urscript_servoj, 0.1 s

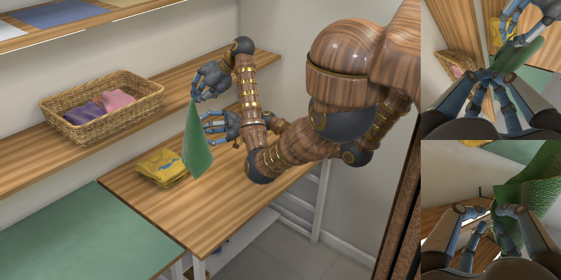R joints 3 14 2 75 85 -53 -133, 832 -74 298, 67 74 -8, -48 52 71, 36, tips 0 -28 179, 27 0 178, 0 27 179, -27 0 179. L joints -21 36 -14 97 -24 -105 67, 790 -31 484, 61 20 -77, -52 -62 -58, 0, tips 0 10 181, 13 2 181, 4 -10 181, -10 2 181. Torso joints 581. Base. Camera -221 910 1196, 59 -59 -55, -72 -70 -3
servoj([0.0498, 0.2462, 0.0306, 1.3041, 1.4759, -0.9191, -2.3206]) # right
rq_move(209) # right
set_thumb([0.000, -0.028, 0.179]) # right
set_index([0.027, 0.000, 0.178]) # right
set_middle([0.000, 0.027, 0.179]) # right
set_ring([-0.027, 0.000, 0.179]) # right
servoj([-0.3724, 0.6257, -0.2492, 1.6967, -0.4142, -1.8306, 1.1617]) # left
rq_move(255) # left
set_thumb([0.000, 0.010, 0.181]) # left
set_index([0.013, 0.002, 0.181]) # left
set_middle([0.004, -0.010, 0.181]) # left
set_ring([-0.010, 0.002, 0.181]) # left
set_torso([0.581])
set_base([0.000, 0.000, 0.0000])

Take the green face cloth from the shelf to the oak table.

servoj([0.0496, 0.2455, 0.0304, 1.3054, 1.4744, -0.9178, -2.3190]) # right
rq_move(211) # right
set_thumb([0.000, -0.025, 0.179]) # right
set_index([0.026, 0.000, 0.178]) # right
set_middle([0.000, 0.025, 0.179]) # right
set_ring([-0.025, 0.000, 0.179]) # right
set_thumb([0.000, -0.026, 0.153]) # left
set_index([-0.036, 0.000, 0.140]) # left
set_middle([0.000, 0.039, 0.140]) # left
set_ring([0.038, 0.000, 0.138]) # left
set_base([0.000, 0.000, 0.0002])
